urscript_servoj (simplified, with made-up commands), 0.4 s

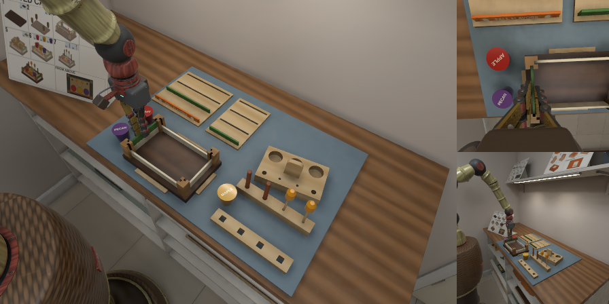R joints -34 9 41 101 0 29 10, 426 265 77, 0 0 -100, 41 -91 0, 5. Torso joints 312. Base. Camera 358 -326 695, 32 52 -79, 87 -49 3
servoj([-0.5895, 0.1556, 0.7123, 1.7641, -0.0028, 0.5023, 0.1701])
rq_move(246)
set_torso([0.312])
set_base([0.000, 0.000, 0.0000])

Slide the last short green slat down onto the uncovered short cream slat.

servoj([-0.5892, 0.1576, 0.7120, 1.7624, -0.0015, 0.5044, 0.1685])
rq_move(220)
set_base([0.000, 0.000, 0.0001])
